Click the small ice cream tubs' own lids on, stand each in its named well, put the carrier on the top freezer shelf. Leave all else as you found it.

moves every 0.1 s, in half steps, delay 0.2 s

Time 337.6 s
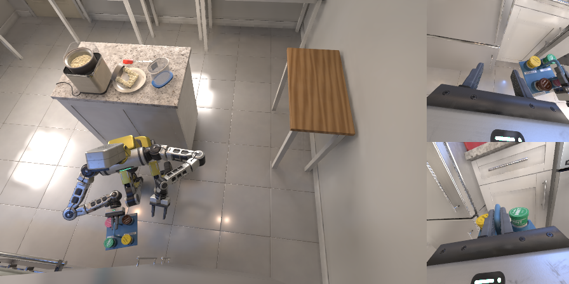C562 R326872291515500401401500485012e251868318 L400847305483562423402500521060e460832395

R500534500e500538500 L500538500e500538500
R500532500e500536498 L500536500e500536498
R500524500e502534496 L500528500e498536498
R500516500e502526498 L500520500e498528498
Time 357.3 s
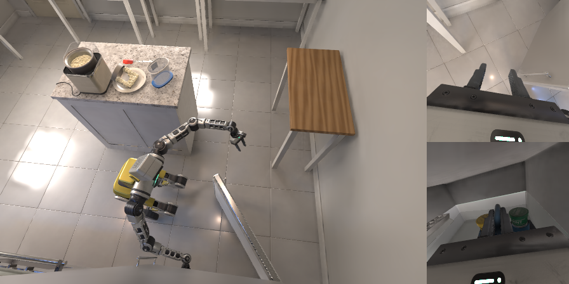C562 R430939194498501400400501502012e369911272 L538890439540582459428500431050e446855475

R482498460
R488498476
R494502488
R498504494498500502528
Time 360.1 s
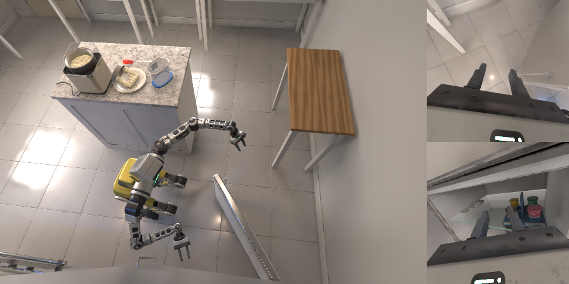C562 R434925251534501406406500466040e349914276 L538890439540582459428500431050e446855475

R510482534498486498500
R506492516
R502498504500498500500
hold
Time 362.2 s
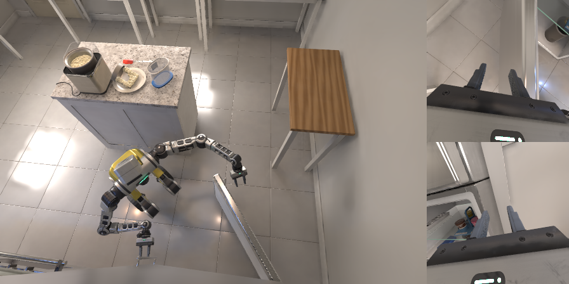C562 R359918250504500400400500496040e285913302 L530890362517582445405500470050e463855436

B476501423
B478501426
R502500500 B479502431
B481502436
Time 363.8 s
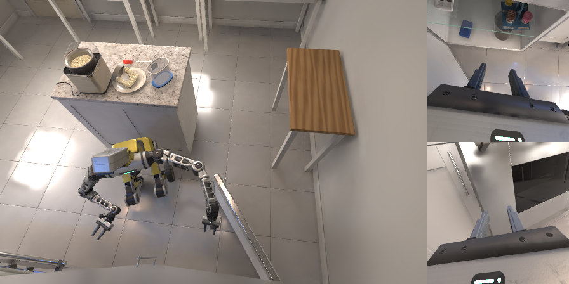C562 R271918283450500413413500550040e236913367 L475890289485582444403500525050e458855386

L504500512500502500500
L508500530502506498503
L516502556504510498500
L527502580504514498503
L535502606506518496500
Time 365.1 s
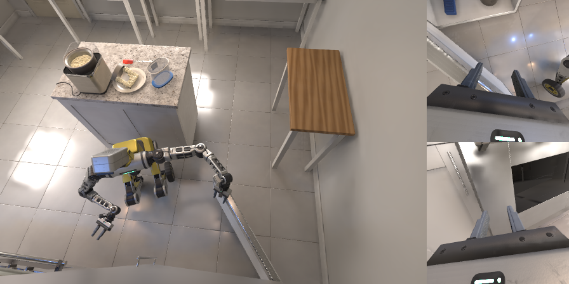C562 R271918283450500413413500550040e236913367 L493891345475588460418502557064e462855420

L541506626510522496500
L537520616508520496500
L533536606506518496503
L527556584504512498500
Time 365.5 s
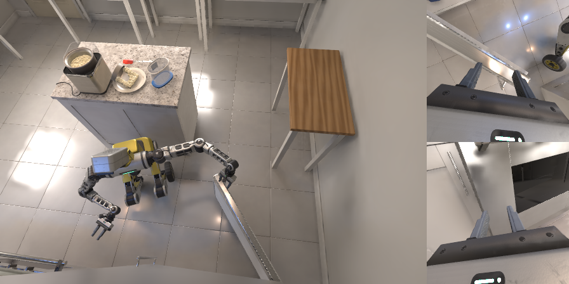C562 R271918283450500413413500550040e236913367 L501892372472591470428501570067e460854430

L520574564502506500500e496506516
L516586546e498508510
L510588534e502506502
L502582520e502502500
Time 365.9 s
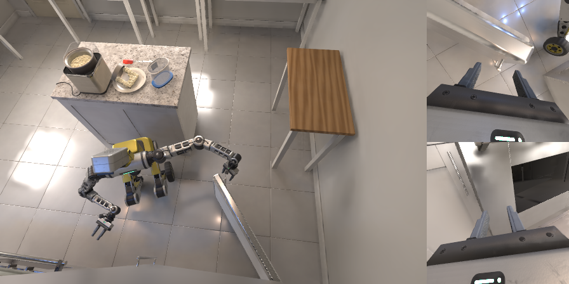C562 R271919283450500413413500550040e236914367 L506903388471592474434500575070e458854435

L496578506502500498500e504504496
L488572494e504504494
L482566486e502504490
L484554486e502504490
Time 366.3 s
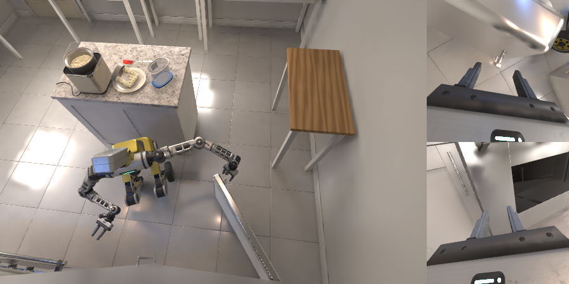C562 R271918283450500413413500550040e236914367 L507923392471592475434500575070e458855435

L488542488e502504490
L490530492e502504492
L492522494500500500460e502502494
L496510496500500500460e500502496
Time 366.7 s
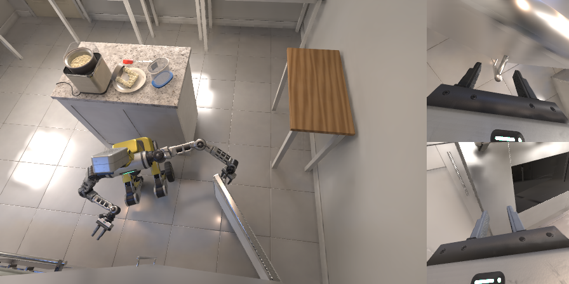C562 R271918283450500413413500550040e236914367 L503935390471593475434500575070e459856433

L500502498500500500460e500500498
L500500500500500500469e500500500
L500500500e500500500
Le500500500
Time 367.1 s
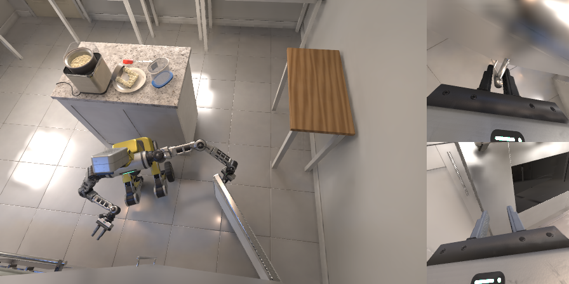C562 R271918283450500413413500550040e236914367 L503937389472592475434500575012e459857432

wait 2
L490500496500498502500
L474500488498496502500
L450500474496494504500
L428500462494494506500e488492540
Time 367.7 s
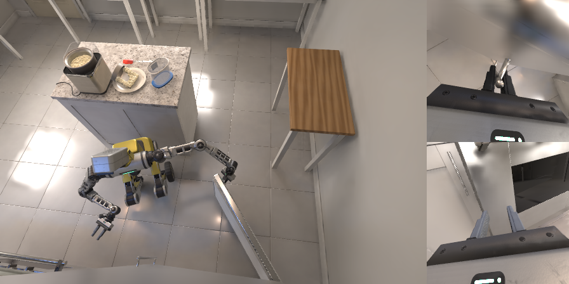C562 R271919283450500413413500550040e236913367 L502937389471592475434500576012e459856432

L408500449494492508500e484494540
L398498439492490508500e486494532
L394498431492490508500e490492520
L396498427492490508500e496496508
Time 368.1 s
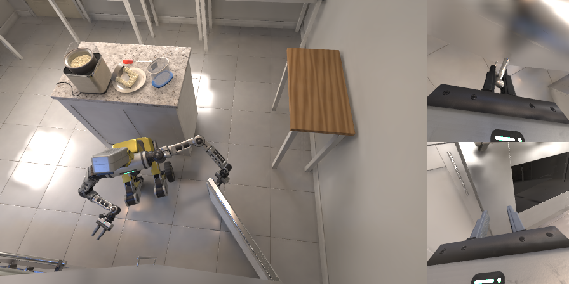C562 R271919283450500413413500550040e236914367 L490936382470591472432500573012e456854440

L397498423490490510500e502502496
L401498421488492510500
L403498417490492510500
L405498415490492508500
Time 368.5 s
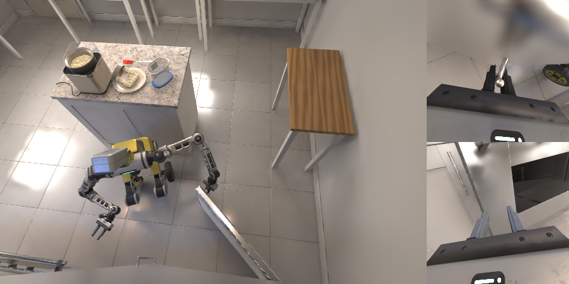C562 R271919283450500413413500550040e236914367 L465936366469589465425500567012e455853442

L409498411490492508500
L413498409490492508500
L417498407488492508500
L419498403488492508500
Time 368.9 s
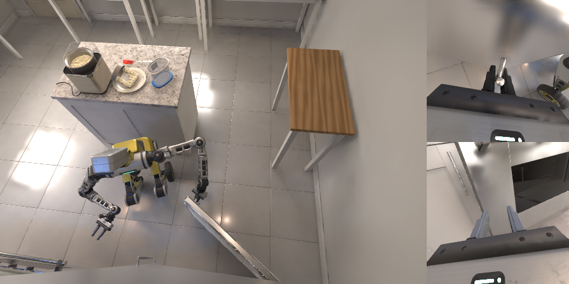C562 R271918283450500414414500550040e236914367 L447936350468585459422500562012e459855434

L423498401490492508500
L427498398490490506500e505522406
L431498396490490506500
L435498392490492506500
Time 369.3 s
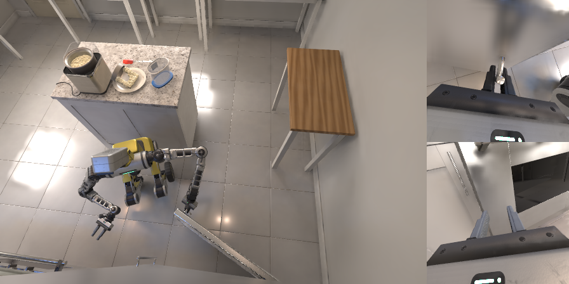C562 R271918283450500414414500550040e236914367 L426936327467581451417500556012e462861417

L439498392490492506500
L443498390488490506500
L447498388488490506500
L451498386490490506500e455524404
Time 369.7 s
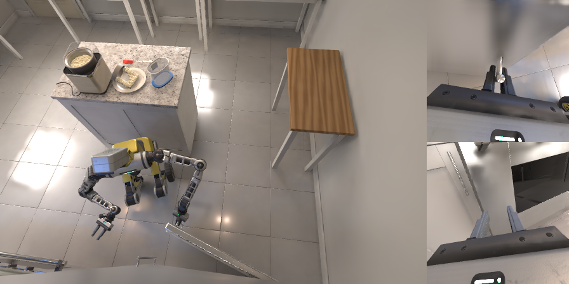C562 R271918283450500414414500550040e236914367 L413935307467577445414500552012e460866394

L455498382490490506500e447520406
L459498382488490506500e441522414
L465498388488490506500
L471498398490492504500
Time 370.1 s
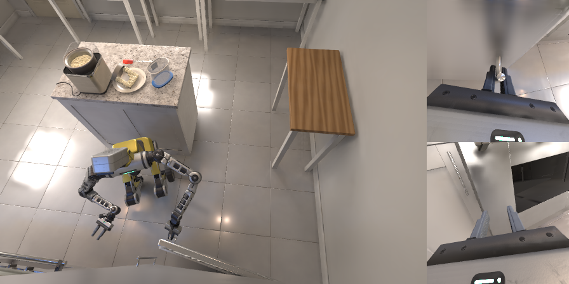C562 R271918283450500414414500550040e236914367 L400935279469572438411500545012e450871373

L479500420492494502500
L486500444494496502500
L490500460
L492500466496500502500
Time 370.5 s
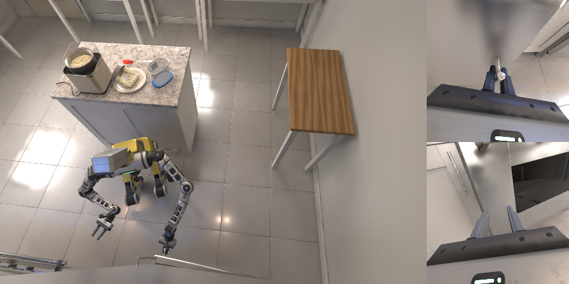C562 R271919283450500414414500550040e236914367 L394935257472567432408500538012e436875358

L494500472496500502500
L494500476496500500500
L496500482
L496500492498502500532
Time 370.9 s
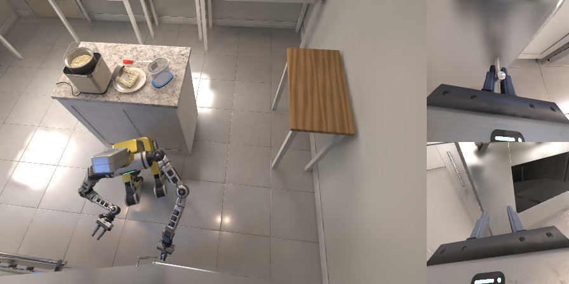C562 R271919283450500414414500550040e236914367 L392934248472565430407500536012e429877352

L498500492
hold
hold
hold
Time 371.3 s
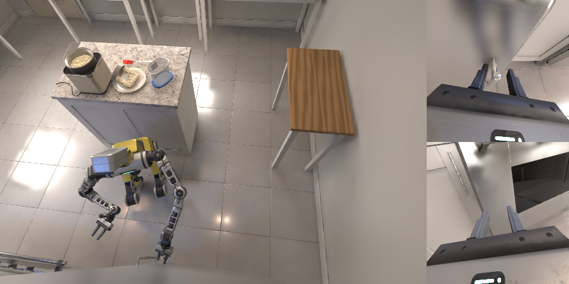C562 R271918283450500413413500550040e236914367 L389934246472565429407499536042e425878351

hold
L514498498498498498505
L518490506498498498513
L524476522
L522466540502500500513
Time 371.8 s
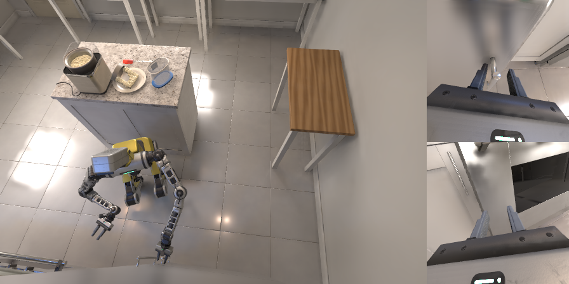C562 R271918283450500413413500550040e236914367 L389934246472564429407499537043e426878351

L524454554
L524450562500500500509
L522452558
L518460548502502500503e542472542
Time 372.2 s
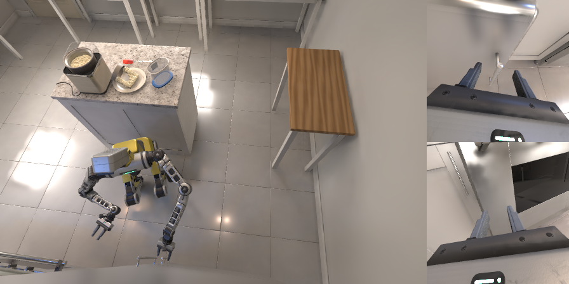C562 R271918283450500413413500550040e236914367 L394927254472564428407500536068e437873357

L514472534e526478526
L508484522500500500500e516488518
L504494510
hold
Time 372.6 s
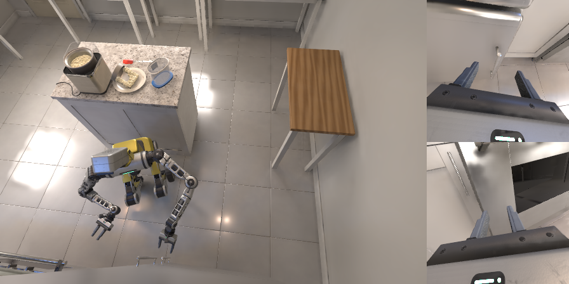C562 R271918283450500413413500550040e236913367 L398918264472564429407500536080e446867366

hold
hold
hold
hold
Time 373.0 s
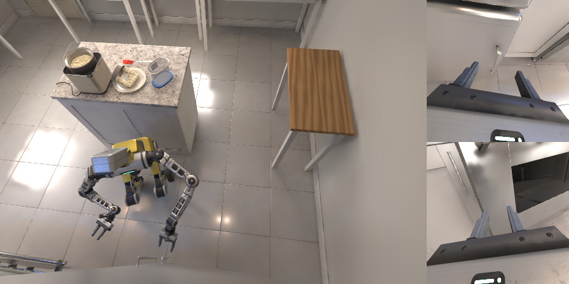C562 R271918283450500413413500550040e236913367 L399917265472564428407500536080e447867367

hold
hold
hold
hold
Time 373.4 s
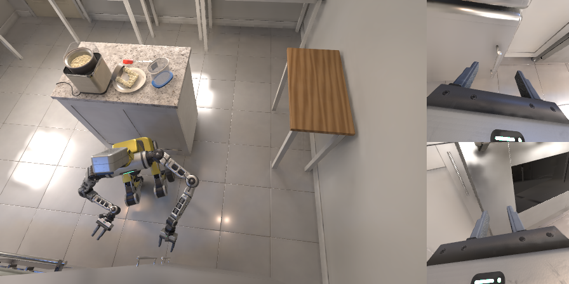C562 R271918283450500413413500550040e236913367 L399917265472564428407500536080e447867367

hold
hold
hold
hold
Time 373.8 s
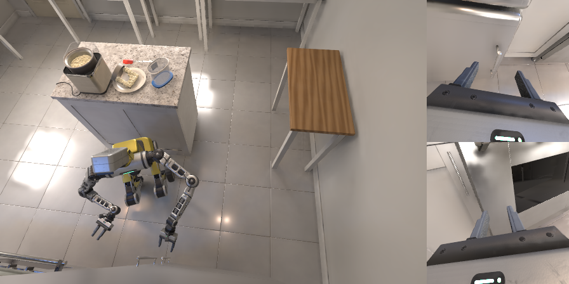C562 R271918283450500413413500550040e236913367 L399917265472564428407500536080e447867367

done
